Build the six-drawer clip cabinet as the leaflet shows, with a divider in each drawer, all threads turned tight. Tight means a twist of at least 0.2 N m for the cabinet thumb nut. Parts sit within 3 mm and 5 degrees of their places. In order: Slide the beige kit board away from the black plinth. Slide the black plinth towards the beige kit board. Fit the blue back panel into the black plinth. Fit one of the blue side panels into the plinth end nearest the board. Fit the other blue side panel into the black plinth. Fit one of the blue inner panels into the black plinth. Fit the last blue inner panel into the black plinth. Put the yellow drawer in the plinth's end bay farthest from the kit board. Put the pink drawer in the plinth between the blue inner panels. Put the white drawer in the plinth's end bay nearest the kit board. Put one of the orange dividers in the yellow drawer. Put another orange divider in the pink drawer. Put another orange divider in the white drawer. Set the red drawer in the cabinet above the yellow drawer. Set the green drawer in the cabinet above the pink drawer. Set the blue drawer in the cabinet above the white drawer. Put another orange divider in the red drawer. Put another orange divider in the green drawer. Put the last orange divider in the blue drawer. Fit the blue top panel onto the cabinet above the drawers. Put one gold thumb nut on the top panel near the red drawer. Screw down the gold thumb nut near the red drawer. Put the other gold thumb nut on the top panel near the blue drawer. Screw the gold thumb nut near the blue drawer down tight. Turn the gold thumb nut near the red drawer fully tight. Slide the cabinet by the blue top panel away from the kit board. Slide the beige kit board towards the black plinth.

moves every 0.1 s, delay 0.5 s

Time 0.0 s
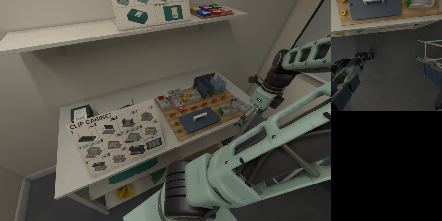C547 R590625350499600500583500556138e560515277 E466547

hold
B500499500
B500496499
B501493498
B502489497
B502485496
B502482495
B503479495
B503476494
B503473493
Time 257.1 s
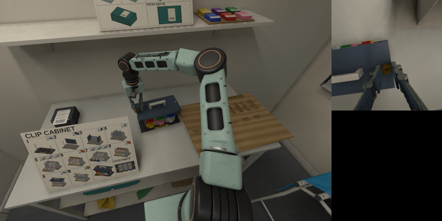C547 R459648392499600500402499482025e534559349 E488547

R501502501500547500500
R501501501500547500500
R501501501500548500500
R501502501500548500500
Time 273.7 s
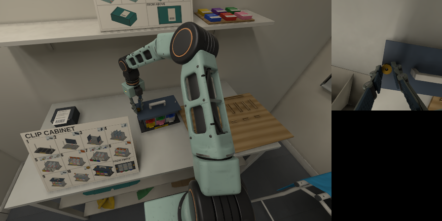C547 R459650392499600499585501553025e514538337 E488547

R500498502501555499500e487495492
R500498502500555500500
R500498502500556500500
R500498502500554499500
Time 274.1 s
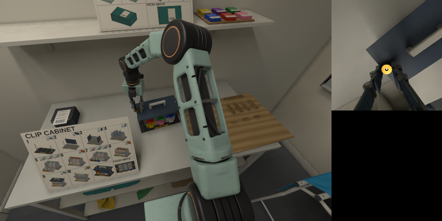C547 R459650392499600499593501464025e508535334 E488547

R500498502500550499500
R500498502501532499500
R500498502501512500500
hold
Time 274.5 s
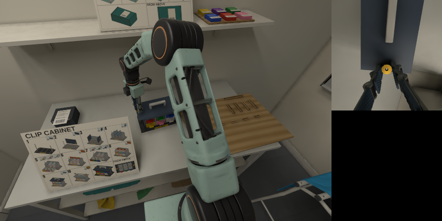C547 R459650392499600499546500411025e502534331 E488547

hold
R500500500500500500500
hold
hold
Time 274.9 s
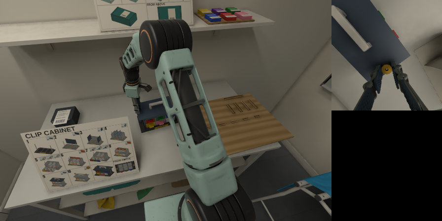C547 R459650392500600499489499401025e498533328 E488547

hold
R500500500500499500511
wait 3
R500500500500491500500
R500499501500468500500
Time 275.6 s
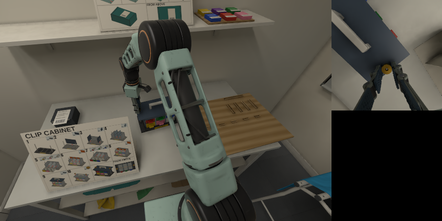C547 R459650392500600499488499401026e498533328 E488547

R501499501500449500500
R501499500500441500500
R500500500500441500500
R500500500500442500500e517505510
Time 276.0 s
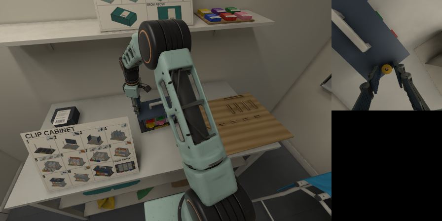C547 R459650392500600499493499400036e498533328 E488547

R500501500500441500500
R501501500500441500500
R500501499500441500500
R500500499500440500500
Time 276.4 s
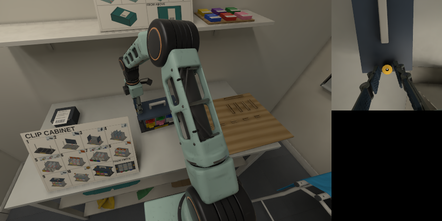C547 R459649392500600499568500427036e504534331 E488547

R500500500499441500500e517509510
R500500500499441500500
R500500501500442500500
R499500500500441500500
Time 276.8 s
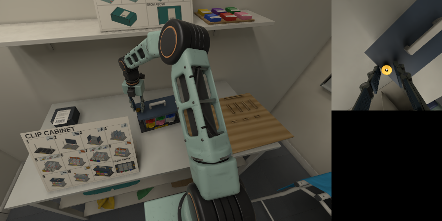C547 R459650392500600500598500518036e511536335 E488547

R500501499500442500500e514511509
R500501500500440500500
R501500500500441500500
R500500500500442500500
